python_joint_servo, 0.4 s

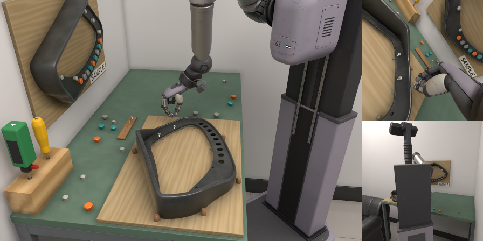R joints 125 -8 -4 132 24 40 17, 399 -204 66, 1 0 -100, 84 -54 1, 3, tips 13 32 104, 20 48 105, 5 47 105, -8 34 53. Torso joints 806. Base. Camera 880 645 583, -45 -75 -49, -85 53 -1
arm.servo_j([2.174, -0.146, -0.066, 2.299, 0.417, 0.690, 0.296])
arm.gripper.move(0.003)
arm.move_thumb(0.013, 0.032, 0.104)
arm.move_index(0.020, 0.048, 0.105)
arm.move_middle(0.005, 0.047, 0.105)
arm.move_ring(-0.008, 0.034, 0.053)
torso.move(0.806)
base.move(0.000, 0.000, 0.000)

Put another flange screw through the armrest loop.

arm.servo_j([2.114, -0.154, 0.115, 2.408, 0.649, 0.879, 0.277])
arm.gripper.move(0.001)
arm.move_thumb(0.013, 0.033, 0.104)
arm.move_index(0.020, 0.047, 0.105)
arm.move_middle(0.005, 0.047, 0.104)
